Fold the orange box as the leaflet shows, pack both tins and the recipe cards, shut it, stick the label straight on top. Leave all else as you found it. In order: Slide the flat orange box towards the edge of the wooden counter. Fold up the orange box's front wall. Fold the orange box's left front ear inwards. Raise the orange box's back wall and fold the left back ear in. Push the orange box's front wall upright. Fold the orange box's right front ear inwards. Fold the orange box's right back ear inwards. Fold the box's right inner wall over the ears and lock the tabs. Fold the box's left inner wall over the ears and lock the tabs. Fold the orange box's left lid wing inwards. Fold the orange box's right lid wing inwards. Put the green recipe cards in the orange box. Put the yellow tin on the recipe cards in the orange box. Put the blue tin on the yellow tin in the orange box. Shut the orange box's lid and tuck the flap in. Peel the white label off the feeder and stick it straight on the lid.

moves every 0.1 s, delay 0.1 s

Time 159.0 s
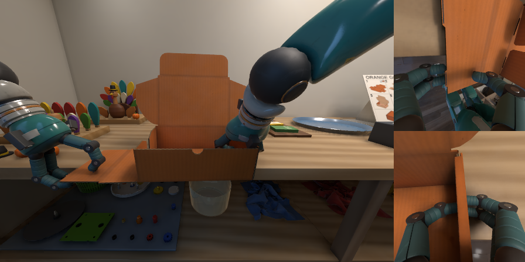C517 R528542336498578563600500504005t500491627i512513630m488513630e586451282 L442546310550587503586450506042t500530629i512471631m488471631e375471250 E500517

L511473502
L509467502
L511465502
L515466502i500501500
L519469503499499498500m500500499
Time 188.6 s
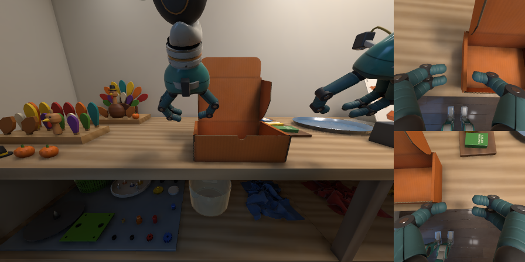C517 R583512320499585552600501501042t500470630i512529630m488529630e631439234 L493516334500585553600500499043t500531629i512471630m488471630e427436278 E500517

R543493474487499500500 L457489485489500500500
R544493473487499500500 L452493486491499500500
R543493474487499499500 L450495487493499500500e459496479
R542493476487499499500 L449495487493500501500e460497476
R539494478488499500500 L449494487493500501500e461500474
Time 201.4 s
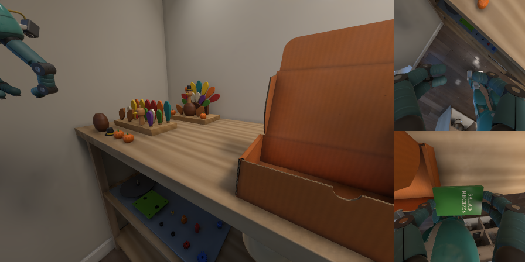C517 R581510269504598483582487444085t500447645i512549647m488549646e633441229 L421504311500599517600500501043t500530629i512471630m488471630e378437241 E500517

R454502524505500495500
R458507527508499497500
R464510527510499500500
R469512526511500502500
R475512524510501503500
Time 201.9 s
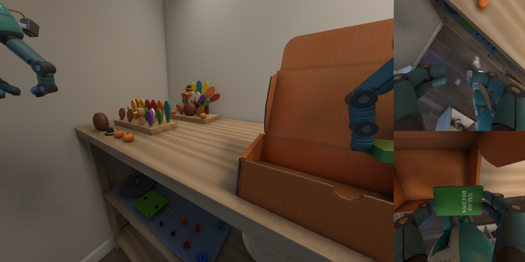C517 R559514283509600498582491443085t500447645i512549647m488549646e617433252 L422504311500599517600500501043t500530629i512471630m488471630e378437241 E500517

R478511522509501503500
R484508516507500502500
R490506510505500501500
R495503505
R499500501501500501500e499498499
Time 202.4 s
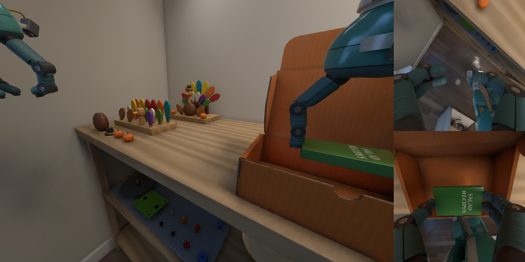C517 R551518291507599508581500442085t500447645i512549647m488549646e612433259 L422504311500599517600500501043t500530629i512471630m488471630e378437241 E500517

Re500496497
hold
R500501500
hold
hold
R501500500
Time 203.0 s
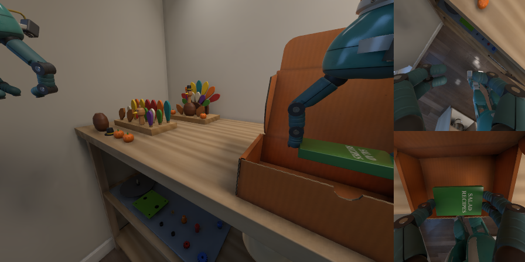C517 R551519291506599509581500442085t500447645i512549647m488549646e612433258 L422504311500599517600500501043t500530629i512471630m488471630e378437241 E500517

hold
hold
hold
R502504503
R503508506
R504514509500499500500
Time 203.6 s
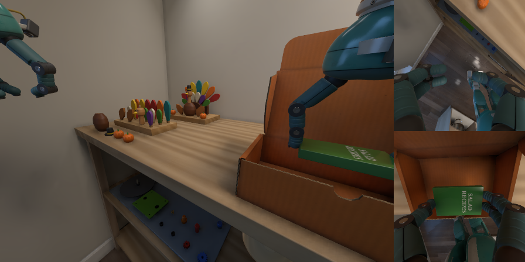C517 R552520292506599509581500442085t500447645i512549647m488549646e612434259 L422504311500599517600500501043t500530629i512471630m488471630e378437241 E500517

R505520511
R504524508
R502524504
R500524501500500500500
R499523498
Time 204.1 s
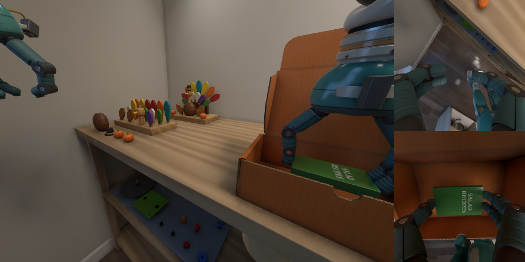C517 R554532296506599509582500443085t500447645i512549647m488549646e611440264 L421504311500599517600500501043t500530629i512471630m488471630e378437241 E500517

R498517498
R499511498
R499505499
hold
R500500500
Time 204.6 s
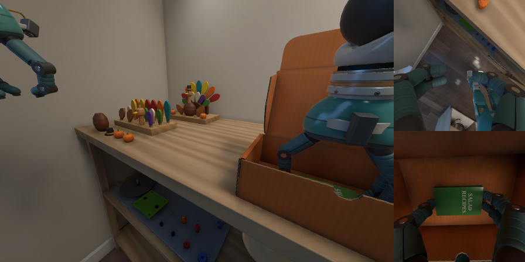C517 R553539295506599509582500443085t500447645i512549647m488549646e610443266 L422504311500599517600500501043t500530629i512471630m488471630e378437241 E500517

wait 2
R500502500
R500504500
R500505500
R500505500e497499502
R500500500e500500500
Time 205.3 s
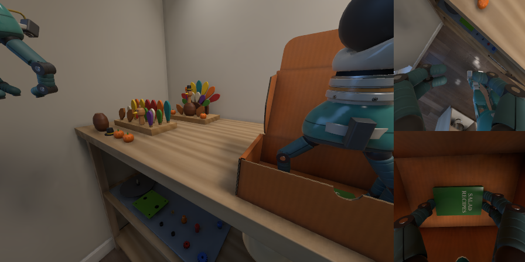C517 R553540295506599509582500443085t500447645i512550647m488549646e609443267 L421504311500599517600500501043t500530629i512471630m488471630e378437241 E500517

hold
hold
hold
hold
hold
Rt500512500i500491500m500490500
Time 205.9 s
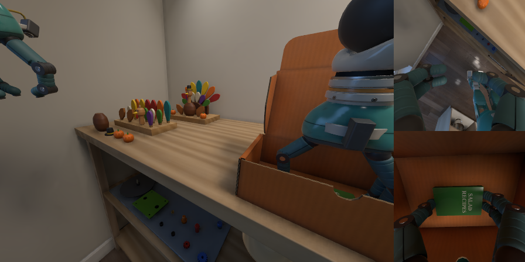C517 R553540295506599509582500443088t500445645i512551647m488550646e610444267 L422504311500599517600500501043t500530629i512471630m488471630e378437241 E500517

Rt500505500i500496500m500496500
Rt500499500i500501500m500501500
Rt500498500i500502500m500502500
Rt500497500i500503500m500503500
Rt500497500i500504500m500504500
Rt500492500i500509500m500510500
Rt500494500
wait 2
Rt500501500
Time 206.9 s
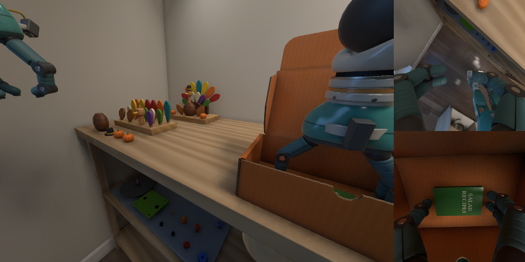C517 R553540295506599509582500443105t500438645i512560647m488560646e610444267 L421504311500599517600500501043t500530629i512471630m488471630e378437241 E500517

hold
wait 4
R500493499
R499485498
R498476497
R498468495t500504500i500496500m500496500
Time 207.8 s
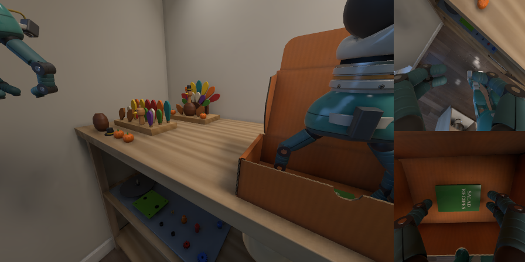C517 R553534294506599509582500443104t500439645i512560647m488560646e611441264 L422504311500599517600500501043t500530629i512471630m488471630e378437241 E500517

R501464491498500499500t500504501i500498501m500497501
R507465486496500499500t500503500i500497500m500497500
R516469479493500498500t500502500i500498500m500497500
R523473473490500498500t500506501i500495501m500494501e517490473
R529478469488500498500t500499500i500499500m500499500
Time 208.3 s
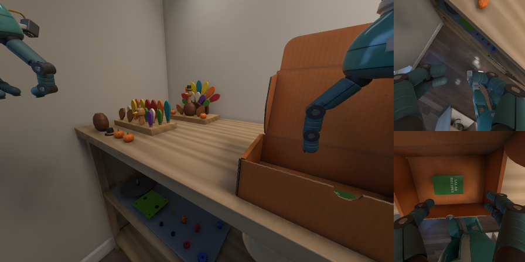C517 R559516285508600499582493443095t500444646i512556647m488555647e618434253 L421504311500599517600500501043t500530629i512471630m488471630e378437241 E500517

R534482469488500499500t500504500i500496500m500496500
R539489470490501501500t500498499i500501499m500502499
R542494474492501503500
R545499479495501505500m500503500
R547502484499501506500
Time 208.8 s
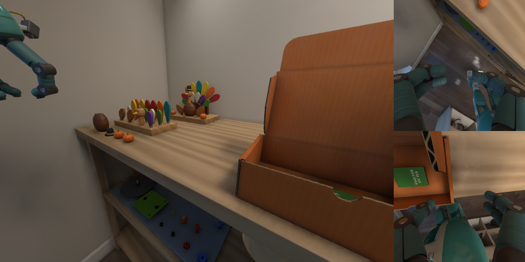C517 R581510269504598483582487444095t500444645i512555647m488555646e633441229 L421504311500599517600500501043t500530629i512471630m488471630e378437241 E500517

R549505492504500505500i500501500
R550506501507500503500
R548507510508500500500e507518466
R546507517509499498500
R543506523509499497500
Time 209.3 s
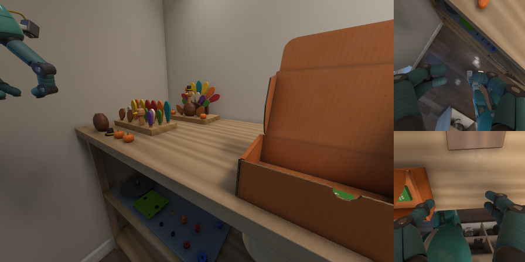C517 R608513271499600495582498443096t500443645i512556647m488556647e640451206 L421504311500599517600500501043t500530629i512471630m488471630e378437241 E500517

R541505528508499497500
R538503533506497497500
R535500537505496497500
R532498540504495498500
R531497541503495498500
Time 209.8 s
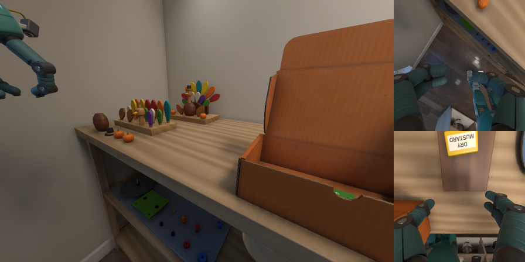C517 R629514290503600505586501448096t500443645i512556647m488556647e639449213 L421504311500599517600500501043t500530629i512471630m488471630e378437241 E500517

R530497539502495498500
R527497536503495498500
R521498527502496499500
R514499518502498499500
R506499509
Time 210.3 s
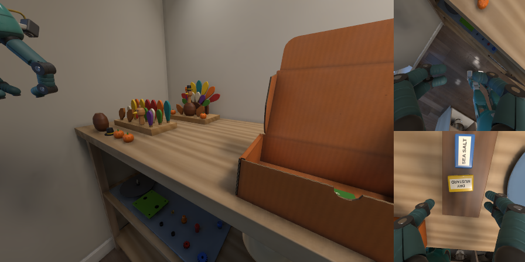C517 R642513307504600509589500455096t500443645i512556647m488556647e636446227 L422504311500599517600500501043t500530629i512471630m488471630e378437241 E500517

hold
R500500500500500500500
hold
hold
R500506500t500499500
R500513500
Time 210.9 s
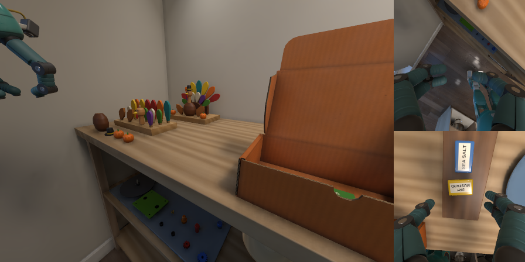C517 R642513307505599510589500455096t500443645i512556647m488556647e636446228 L422504311500599517600500501043t500530629i512471630m488471630e378437241 E500517

R501523500500501500500e498500504
R501529501
R501529503
R502529502
R502526502
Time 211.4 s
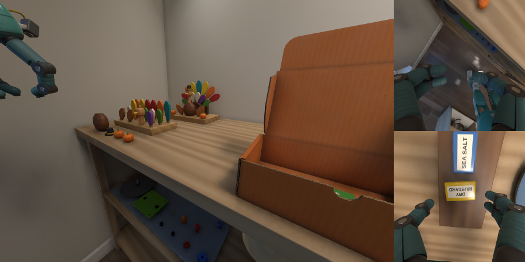C517 R643527308505599509589500454096t500443645i512556647m488556647e635448232 L421504311500599517600500501043t500530629i512471630m488471630e378437241 E500517

R501522502
R501516502
R501510501
R500505500
hold
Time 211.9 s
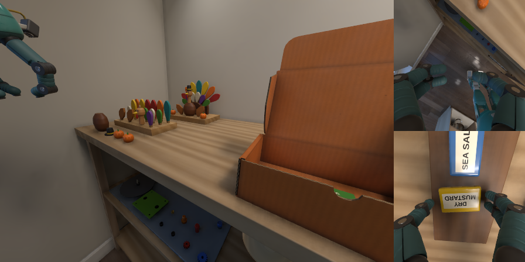C517 R644537309505599509589500454096t500443645i512556647m488556647e635450235 L422504311500599517600500501043t500530629i512471630m488471630e378437241 E500517

hold
hold
R501501500t500506500i500495500m500495500
R501502500
R500502500i500495500
Ri500495500m500495500
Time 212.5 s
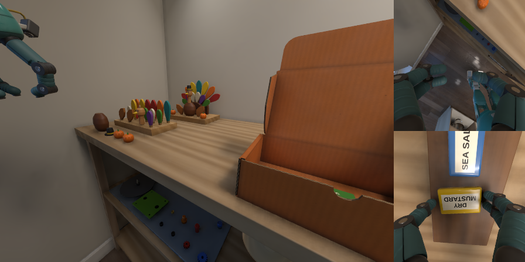C517 R644537309505599510589500454087t500448645i512552647m488552647e635450235 L421504311500599517600500501043t500530629i512471630m488471630e378437241 E500517

Ri500495500m500495500
Rt500502500i500495500m500495500
Rt500503500i500495500m500495500
Rt500504500i500495500m500495500
Rt500504500i500495500m500495500
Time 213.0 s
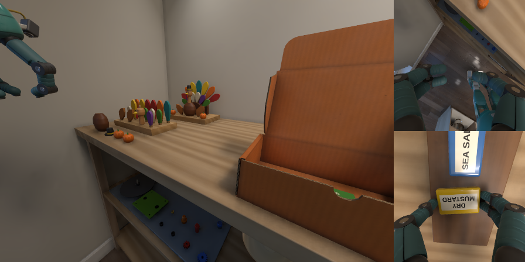C517 R644537309505599509589500454078t500450645i512545647m488545647e635450235 L422504311500599517600500501043t500530629i512471630m488471630e378437241 E500517

Rt500500501i500499500m500499500
Rt500504501i500497500m500497500
Rt500509500i500494500m500494500
Rt500513500i500492500m500492500
Ri500491500
R500499500t500512499i500489499m500490499
R500495500t500512499
R500489500
R497480496
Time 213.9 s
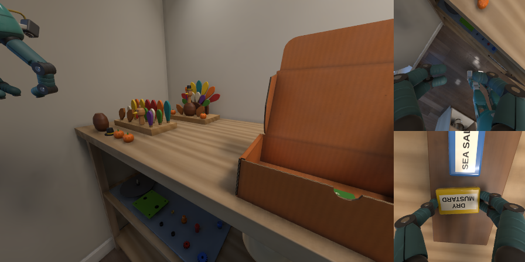C517 R644536309505599509589500454075t500452646i512544646m488544647e635449234 L422504311500599517600500501043t500530629i512471630m488471630e378437241 E500517

R494473490
R488469482499501500500
R482470474499502500500
R475476467499503501500
R471483463498504501500
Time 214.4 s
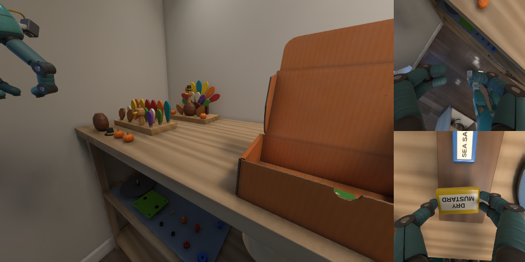C517 R637521299505599509588500452075t500452646i512544646m488544646e638448219 L421504311500599517600500501043t500530629i512471630m488471630e378437241 E500517

R469489461497505502500
R467492461496505502500
R465493463495505502500
R462493466494504503500e501507488
R459492470492503504500
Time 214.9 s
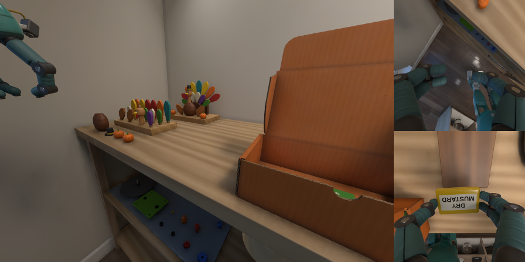C517 R619515278503600503583499445075t500452646i512544646m488544646e640451205 L421504311500599517600500501043t500530629i512471630m488471630e378437241 E500517

R456492474490501504500
R453493480489500502500
R451493487490501501500
R450493496492501498500
R449495504494500496500e483475554
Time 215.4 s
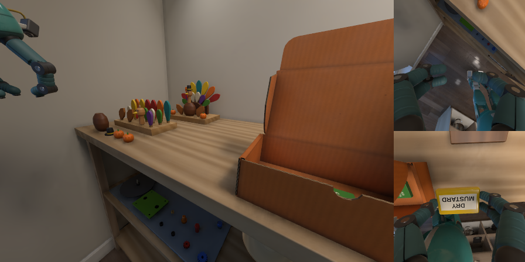C517 R593511267500599486582492443075t500452646i512544646m488544646e637446218 L422504311500599517600500501043t500530629i512471630m488471630e378437241 E500517

R450498513498499495500
R452499520502499494500
R456504525506499496500
R461508527509499499500
R467511526510500501500
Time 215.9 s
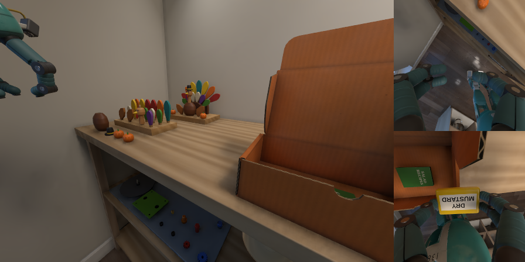C517 R567511277510599489582486444075t500451645i512544646m488544646e622434247 L422504311500599517600500501043t500530629i512471630m488471630e378437241 E500517

R472511525510500502500
R476511523509500502500e482497520
R479511521508500502500e484498517
R484508516507500502500e489500512
R490506509504500502500e494501507
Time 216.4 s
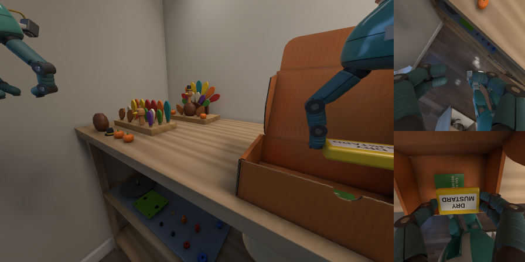C517 R553518290507600506582497443075t500451645i512544646m488544646e612434258 L422504311500599517600500501043t500530629i512471630m488471630e379438241 E500517

R496502504
R499500502
R500500500501500500500
hold
hold
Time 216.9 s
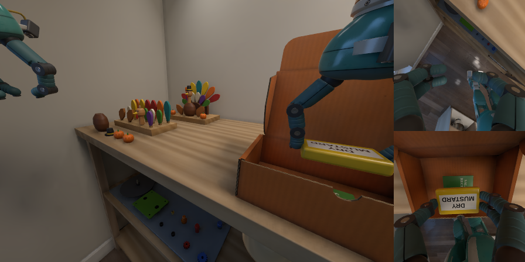C517 R551519291506599509582500443075t500451645i512544646m488544646e612434259 L421504311500599517600500501043t500530629i512471630m488471630e378437241 E500517

R502507503
R504514506
R505522509
R506526510
R505524507
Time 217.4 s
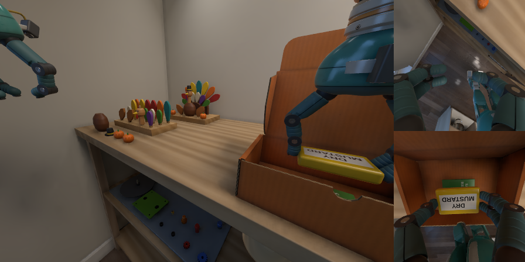C517 R553526295506599509582500443075t500451645i512544646m488544646e612438262 L421504311500599517600500501043t500530629i512471630m488471630e378437241 E500517

R502520503
R500516499
R499513498t500509500i500493500m500493500
R499508499t500503500i500498500m500498500
R499505499t500499500i500501500m500501500
